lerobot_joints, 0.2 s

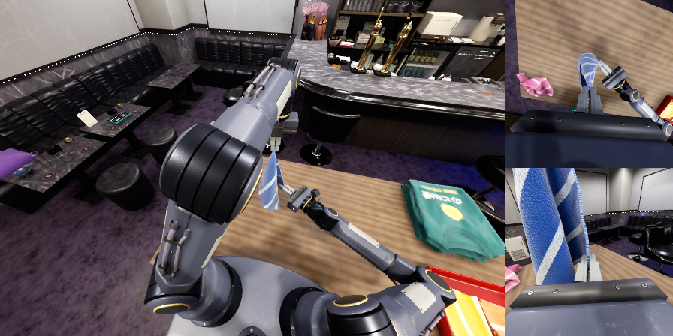R joints 62 98 64 115 1 -2 -121, 494 -5 192, 53 85 -5, 85 -53 0, 3. L joints -66 43 -65 73 19 88 15, 467 48 440, 1 -2 -100, 14 -99 2, 3. Torso joints 592. Base. Camera 48 17 822, 63 16 -76, 25 -97 0
{"right_j1.pos": 62.0, "right_j2.pos": 98.4, "right_j3.pos": 64.4, "right_j4.pos": 114.7, "right_j5.pos": 1.2, "right_j6.pos": -2.2, "right_j7.pos": -121.0, "right_grip.pos": 3, "left_j1.pos": -66.2, "left_j2.pos": 42.5, "left_j3.pos": -65.1, "left_j4.pos": 72.8, "left_j5.pos": 19.2, "left_j6.pos": 88.3, "left_j7.pos": 14.9, "left_grip.pos": 2, "t1.pos": 591.8, "forward.pos": 0.0, "left.pos": 0.0, "turn_left.pos": 0.0}

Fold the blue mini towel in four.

{"right_j1.pos": 60.9, "right_j2.pos": 90.5, "right_j3.pos": 62.7, "right_j4.pos": 117.3, "right_j5.pos": 4.3, "right_j6.pos": -3.6, "right_j7.pos": -117.8, "right_grip.pos": 0, "left_j1.pos": -65.3, "left_j2.pos": 39.7, "left_j3.pos": -62.8, "left_j4.pos": 75.0, "left_j5.pos": 17.9, "left_j6.pos": 85.8, "left_j7.pos": 6.7, "left_grip.pos": 1, "t1.pos": 591.9, "forward.pos": 0.0, "left.pos": 0.2, "turn_left.pos": 0.0}
